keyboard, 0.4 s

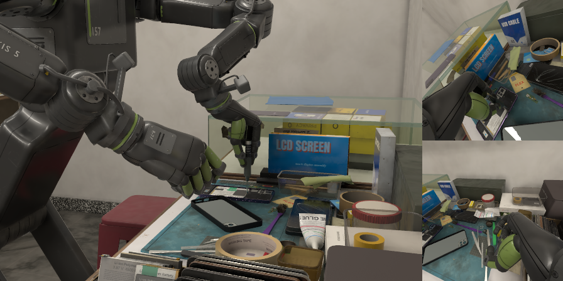R -31 214 699, 20 76 61, 95 0 -30, 16, tips 17 25 107, 17 69 108, 6 44 74, -10 40 66, -21 39 59. L 76 253 984, 7 100 -4, -74 3 -67, 2, tips 17 -34 124, 16 -56 126, 6 -45 62, -10 -44 55, -20 -38 54. Base. Camera 349, 0 21 98, 100 1 0

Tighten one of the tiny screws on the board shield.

L> a3 f1 s1 q42 x2
